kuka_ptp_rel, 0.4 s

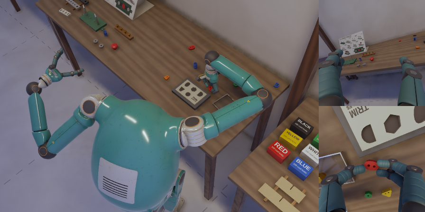R joints 106 71 -62 116 95 -95 22, 472 -183 34, 0 0 -100, 68 74 -1, 22, tips 0 -22 130, 12 18 131, -12 16 130. L joints -21 29 89 129 133 -58 28, 262 499 221, 96 -27 -7, -27 -89 -36, 126, tips 0 75 145, 12 -74 147, -12 -74 147. Torso joints 330. Base. Camera -547 -493 1445, 48 30 -82, 41 -91 -10

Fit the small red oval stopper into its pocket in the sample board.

R: PTP_REL {A1 2.82, A2 -0.48, A3 -0.89, A4 -0.34, A5 1.80, A6 -0.62, A7 3.69}
R: GRIP(7.7)
R: SET_thumb({thumb_x 0.0, thumb_y 1.1, thumb_z -0.7})
R: SET_index({index_x 0.0, index_y -0.5, index_z -1.0})
L: PTP_REL {A1 0.03, A2 -0.02, A3 -0.04, A4 -0.07, A5 0.00, A6 -0.05, A7 -0.06}
